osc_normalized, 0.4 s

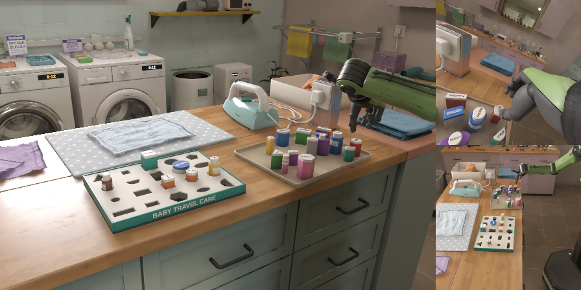R 396 -536 103, 15 -23 -96, -36 -92 16, 36, tips 15 21 124, 24 73 126, 6 73 125, -10 40 66. Base. Camera 98 532 467, 56 -73 -39, -79 -61 2

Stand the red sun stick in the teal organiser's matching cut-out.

[0.004, -0.001, -0.046, 0.013, 0.000, -0.001, 0.25, 0.000, 0.000, 0.000, 0.000, 0.000, 0.000, 0.000, 0.000, 0.000, 0.000, 0.000, 0.000, 0.000, 0.000, 0.000]
